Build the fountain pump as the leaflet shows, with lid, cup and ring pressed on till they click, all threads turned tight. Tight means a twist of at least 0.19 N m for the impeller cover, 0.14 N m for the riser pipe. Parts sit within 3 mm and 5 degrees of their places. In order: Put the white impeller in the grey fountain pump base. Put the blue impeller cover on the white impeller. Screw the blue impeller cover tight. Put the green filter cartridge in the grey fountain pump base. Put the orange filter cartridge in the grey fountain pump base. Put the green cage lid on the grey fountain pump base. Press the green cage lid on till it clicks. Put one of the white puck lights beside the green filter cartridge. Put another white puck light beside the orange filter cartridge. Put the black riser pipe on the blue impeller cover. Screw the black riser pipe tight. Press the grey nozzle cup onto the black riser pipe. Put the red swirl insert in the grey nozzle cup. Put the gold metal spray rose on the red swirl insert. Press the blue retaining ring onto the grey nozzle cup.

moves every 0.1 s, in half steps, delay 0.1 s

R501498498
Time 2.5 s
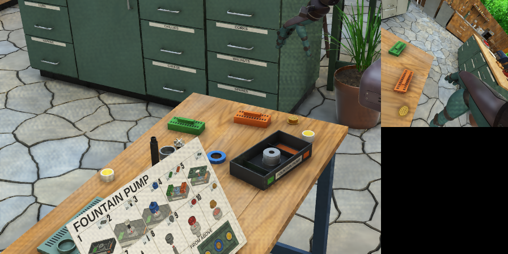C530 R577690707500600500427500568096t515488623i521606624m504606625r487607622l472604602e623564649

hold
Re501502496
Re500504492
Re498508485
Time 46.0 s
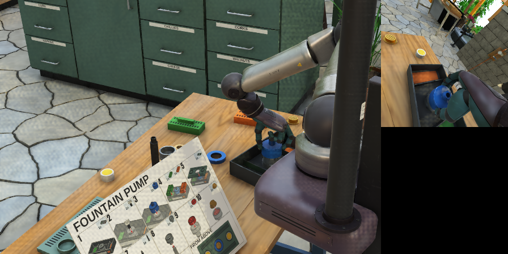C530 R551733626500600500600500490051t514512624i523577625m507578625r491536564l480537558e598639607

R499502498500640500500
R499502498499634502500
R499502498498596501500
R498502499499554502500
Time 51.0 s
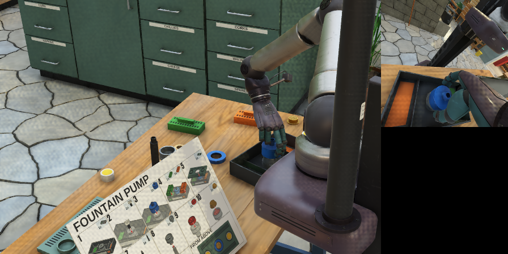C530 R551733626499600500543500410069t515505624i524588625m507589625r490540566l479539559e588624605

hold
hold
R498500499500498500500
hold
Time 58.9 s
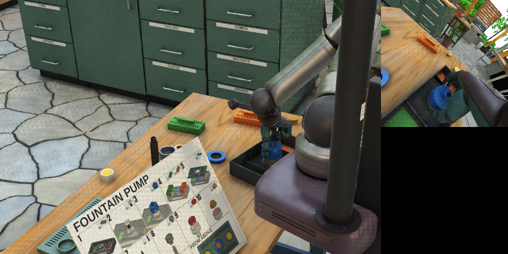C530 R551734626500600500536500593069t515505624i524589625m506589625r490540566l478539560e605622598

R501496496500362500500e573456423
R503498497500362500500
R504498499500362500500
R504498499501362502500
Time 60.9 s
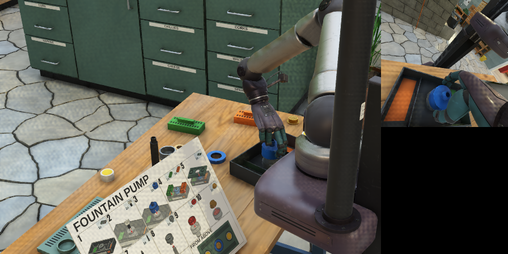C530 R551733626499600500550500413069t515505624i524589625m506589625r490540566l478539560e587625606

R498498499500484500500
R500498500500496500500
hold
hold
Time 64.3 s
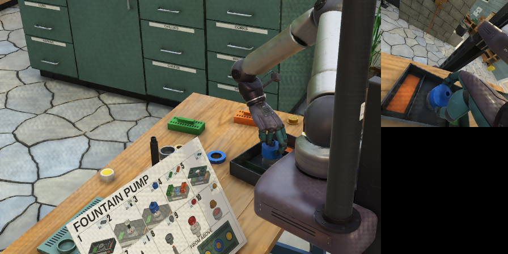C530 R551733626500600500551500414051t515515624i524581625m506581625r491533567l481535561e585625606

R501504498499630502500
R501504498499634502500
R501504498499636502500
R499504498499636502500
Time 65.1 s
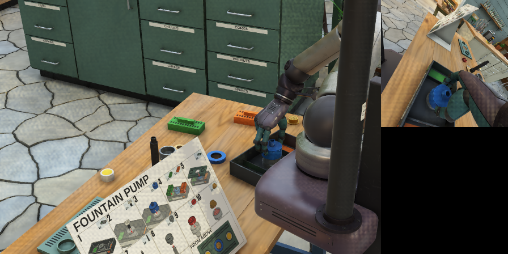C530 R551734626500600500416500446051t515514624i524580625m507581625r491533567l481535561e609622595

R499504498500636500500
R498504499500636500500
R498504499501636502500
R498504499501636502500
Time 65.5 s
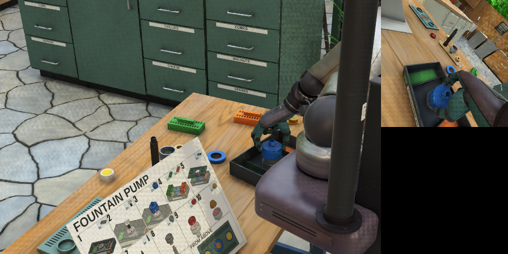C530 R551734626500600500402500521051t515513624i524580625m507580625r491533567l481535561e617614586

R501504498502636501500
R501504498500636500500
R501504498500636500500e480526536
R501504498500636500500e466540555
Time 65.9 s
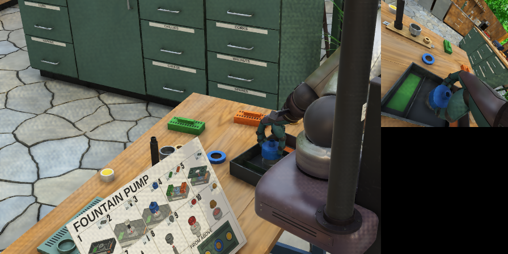C530 R551734626499600500447500585051t514513624i524579625m506579625r491533567l481535561e619612583

R501504498501636498500
R501504498501634498500e435554577
R501504498501634498500
R501504498501634498500e428562571
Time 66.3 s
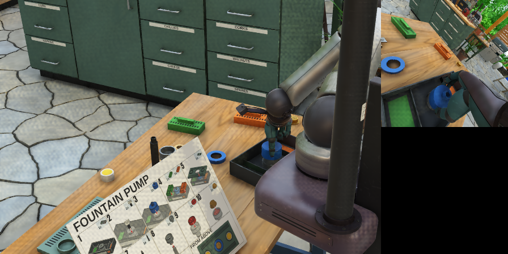C530 R551734626499600500522500597051t514513624i524579625m506580625r491533567l481535561e611618592

R501504498499636498500
R499504498499636498500e439564554
R499504498499636498500
R499504498499634498500e464564533
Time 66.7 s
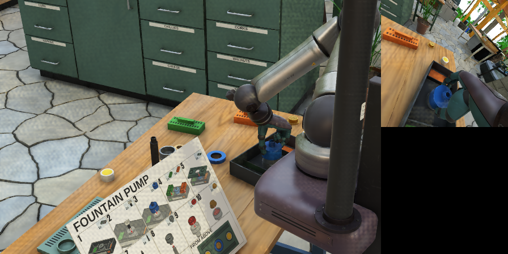C530 R551734626499600500585501553051t513513624i524579625m506580625r491533567l481535561e600628603

R499504498498634499500
R499504498498636499500
R499504498498636499500e503554511
R499504498500636500500
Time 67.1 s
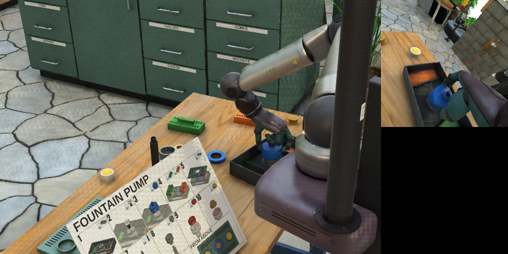C530 R551734626500600500597500477051t512513624i524579625m506580625r491533567l481535561e595637607

R499504496500628500500
R497502495499592502500
R497502495498550501500
hold
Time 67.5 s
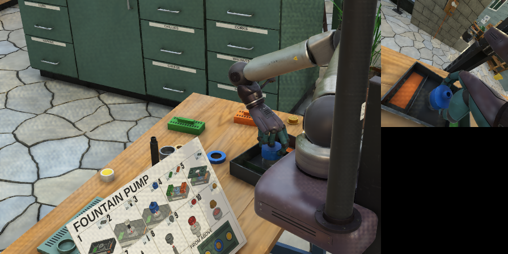C530 R551734626500600501564500423049t503515623i526578625m508581625r491533567l481535561e599643607

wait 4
Rt509518498i498492499m499491498l500499501
Rt499500500i500499500m500499500l500501500
Rt500498500i500502500m500502500l500501500
Rt500496500i500504500m500504500l501500500
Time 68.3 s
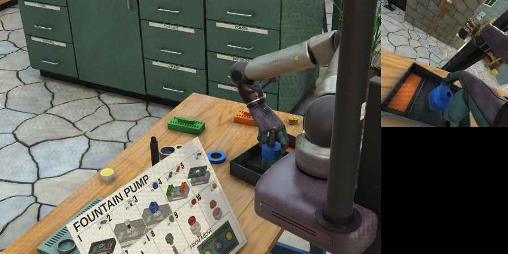C530 R551734626500600500561500421051t501514622i527579625m509582625r491533567l480535561e599644607

Rt504489500i499510500m499510500r500502500l500501500
R499500498t509488501i498512500m499511500r500503499l499502499
Rt510493501i497508499m498505500r500503501
Rt508498501i498502500m499499500r500502500l499502499
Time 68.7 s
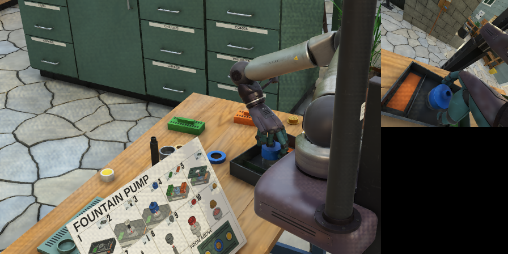C530 R551735626500600500560500420073t507504623i525590625m508592625r491535566l479537560e599644607

R501494498t505501501r499504500l500502500
R501484498t503501501
R501468498i500499500l500501500
R501452498t501501500e510480493
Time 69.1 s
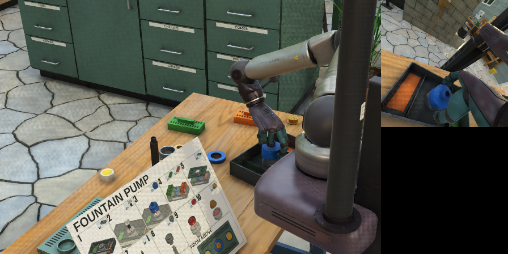C530 R551733626500600500560500420071t514504624i524590625m507590625r490539567l479539560e599644607

R501446498e509468490
R501450496t501500500e500462492
R501464496
R499478498
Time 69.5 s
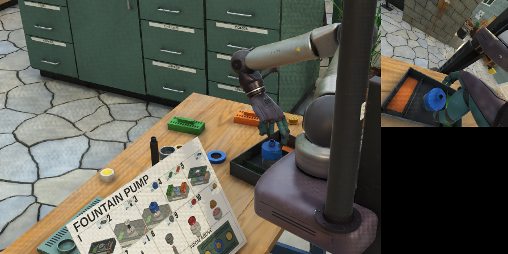C530 R551725626500600500560500420070t515504624i524589625m507590625r490539567l479539560e600639606

hold
hold
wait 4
Ri499501500m499499500
Rt500496500i498505500m499488498
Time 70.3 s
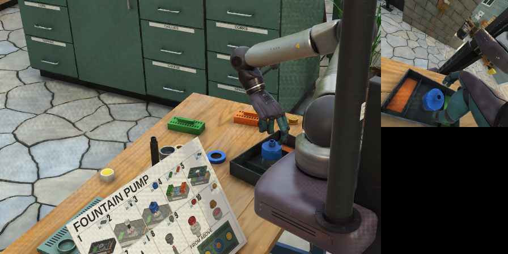C530 R551723626500600500560500420071t515504624i524589625m507590625r490539567l479539560e600637605

Rt500490500i495511500m498469483
Rt500486499i493514499m499457461
Rt500488498i493511498m501469455
Rm501486468
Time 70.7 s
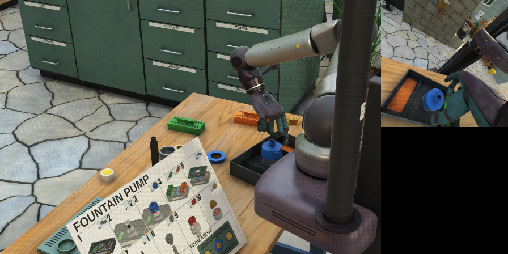C530 R551723626500600500560500420069t515492624i518603625m505550598r490539567l479539560e600637605

hold
Rm500499495
hold
hold
hold
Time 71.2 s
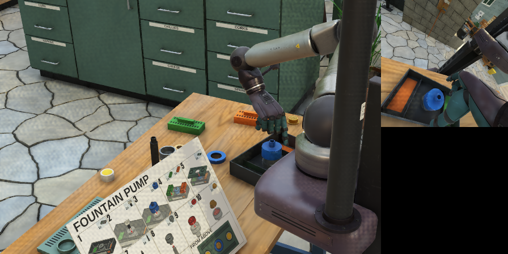C530 R551723626500600500560500420072t515488623i515606623m506544574r490539567l479539560e600637605

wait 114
R501492498
R501484498
R501478498
R501478498e495474495
R501484498
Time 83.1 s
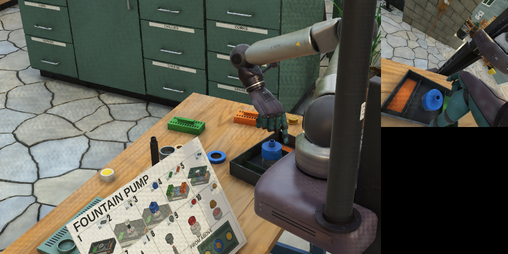C530 R551721626500600500560500420072t515488623i515606623m506544574r490539567l479539560e600636605

hold
hold
hold
hold
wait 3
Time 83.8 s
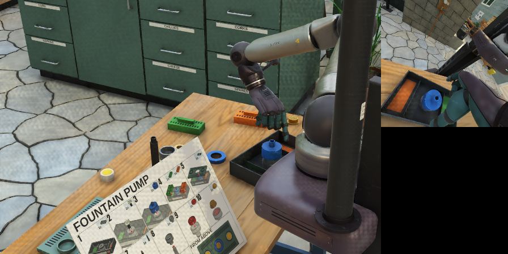C530 R551720626500600500560500420072t515488623i515606623m506544574r490539567l479539560e599633605

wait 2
B502498500
B509490500
B519479500
B529469500
R501502504500502500500 B536463500
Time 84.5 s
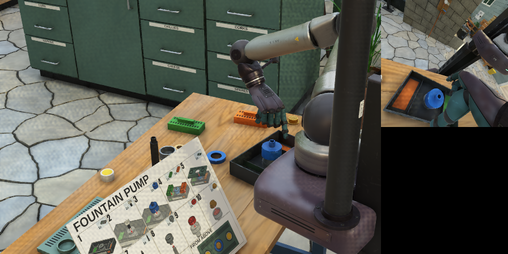C530 R551719631500600500560500420072t515488623i515606623m506544574r490540567l479539560e600633610

B538461500
B535464500
R501498496 B528471500
B518481500
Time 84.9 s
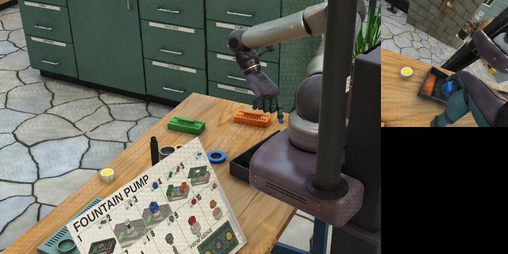C530 R550720655500600500560500420072t515488623i515606623m506544574r490540567l479539560e599633633

hold
hold
hold
hold
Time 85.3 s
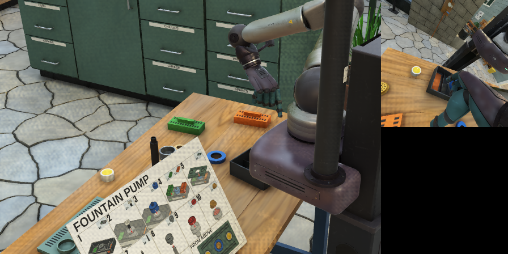C530 R551719661500600500559500420072t515488623i515606623m506544574r490540567l479539560e599633640

hold
hold
hold
hold
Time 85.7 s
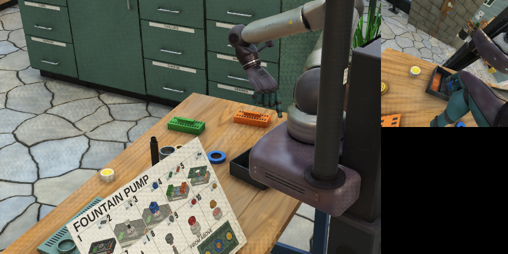C530 R551719661500600500559500420072t515488623i515606623m506544574r490540567l479539560e599633639

hold
hold
hold
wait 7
Re484474498
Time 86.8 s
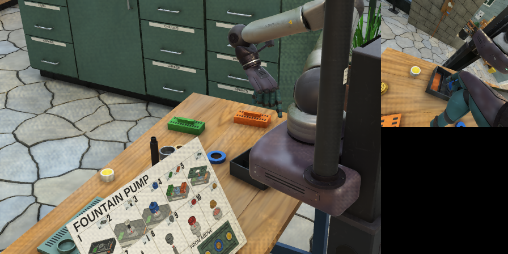C530 R551719661500600500559500420072t515488623i515606623m506544574r490540567l479539560e599633639

Re464446494
Re446426491
Re439424489
Re433428486
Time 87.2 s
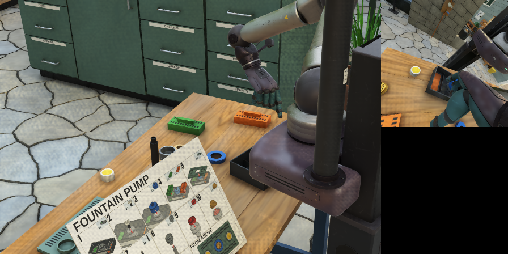C530 R551720661500600500560500420072t515488623i515606623m506544574r490540567l479539560e594626639

Re430434484
Re428440482
Re426446481
Re424452481
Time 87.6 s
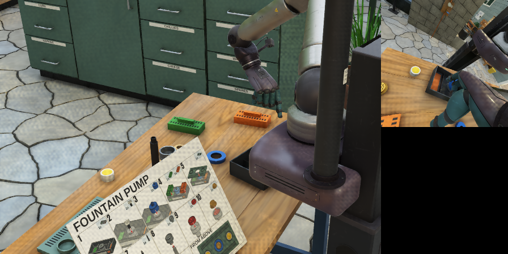C530 R551720661500600500559500420072t515488623i515606623m506544574r490540567l479539560e583614636

Rt500508502i500495502e424460481
R493500502500492500500t500511502i500488502
R486500504500480500500
R477500508500464500500t500506500i500489500
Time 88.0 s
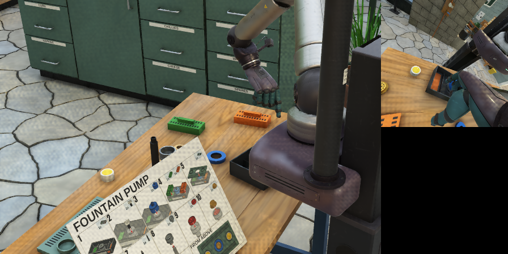C530 R550719661500600500561500421060t515496624i515597626m506544574r490540567l479539560e571607633

R468500512501450498500t500504500i500496500
R459500513501438498500t500504500i500496500
R456500515501432498500t500504500i500497500r500501499
R454500516500430500500t501514500i501486500m500500498r500501498l500500498e458494493
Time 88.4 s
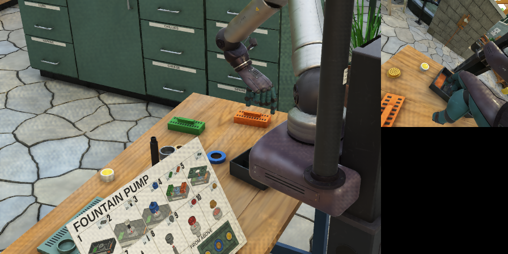C530 R545720663500600500582500442050t515502624i515590626m506544574r490540567l479539560e565607632

R454498516500430500500t500505500i500496500m501500500r500501499l500500499
R454498516500430500500t500499500i500503500m500500501l500500501
R454500516500428500500r500500501l500500501
R454500516500428500500e467486485
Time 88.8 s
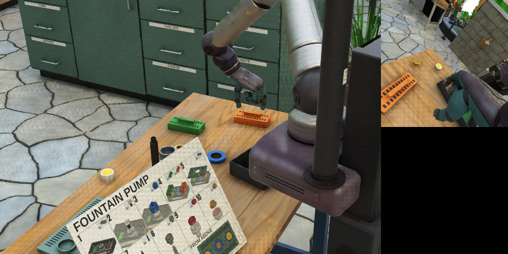C530 R538719666500600500598500480043t515507625i515586626m506543574r490541565l478539559e559606631

R454500516502428501500e467484483
R454500516502430501500
R454500516502430501500
R454500516501430498500
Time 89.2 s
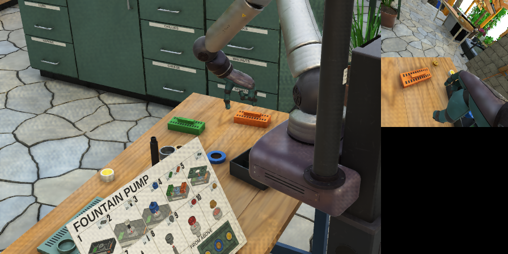C530 R530720669500600500597500522047t515505625i515589626m506544574r490540566l478539560e554603628

R454500516501428498500
R454500516500428500500
R454502516500428500500
R454500516502430501500
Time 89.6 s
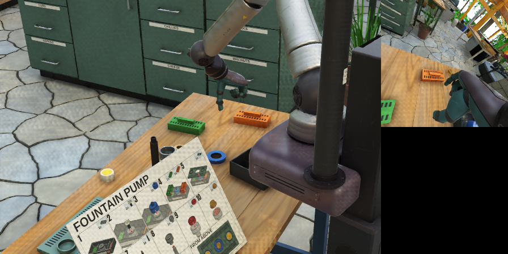C530 R522720672500600500580500560047t515505625i515589626m506544575r490540566l478539560e552601627

R454502516502430501500
R456502517500430500500
R456502517500428500500
R456502517500428500500
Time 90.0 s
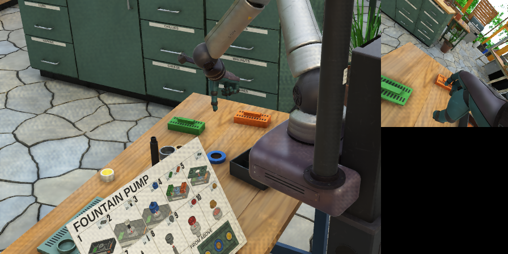C530 R515720675500600500548500588047t515505625i515589626m506544575r490540566l478539560e553600625

R456502515500428500500
R454502516499430502500
R454504516501430502500
R456504517501430502500
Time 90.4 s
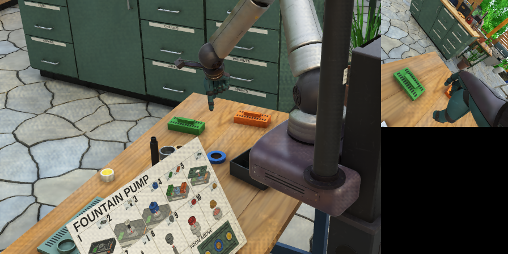C530 R507720677500600500508500600047t515505625i515589626m506544575r490540566l478539560e555599625

R456506515502430501500e525510513
R456506515500428500500e523514515
R456506517500428500500e517516515
R456508517500428500500
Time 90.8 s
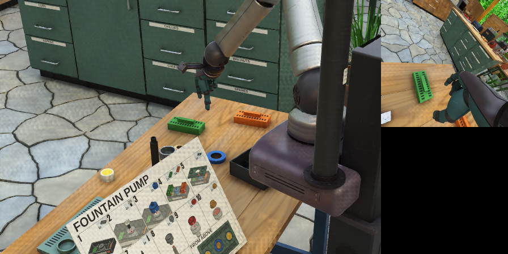C530 R500721680500600500467500594047t515505625i515589626m506544575r490540566l478539560e559600627

R456510517500430500500
R458510515499434502500e421500484
R458508515501436502500e410504481
R463508515499438502500
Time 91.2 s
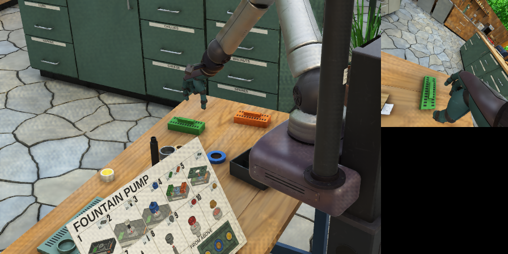C530 R493723683500600500432500573047t515505625i515589626m506544575r490540566l478539560e553602627

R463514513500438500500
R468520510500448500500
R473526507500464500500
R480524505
